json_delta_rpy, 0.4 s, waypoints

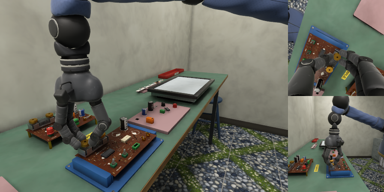R 650 302 75, 2 -1 -100, 81 59 1, 14, tips 0 -18 177, 15 18 178, -15 19 178. Camera 279 472 311, 65 -69 -31, -73 -69 -1

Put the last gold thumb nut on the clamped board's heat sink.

{"arm": {"position": {"x": -1.4, "y": 0.6, "z": -0.1}, "rotation": {"roll": 0.1, "pitch": 0.1, "yaw": 0.4}, "grip": 0.16, "thumb": {"thumb_x": 0.0, "thumb_y": -5.3, "thumb_z": 0.1}, "index": {"index_x": 0.0, "index_y": 4.2, "index_z": 0.1}, "middle": {"middle_x": 0.0, "middle_y": 5.0, "middle_z": 0.3}}}
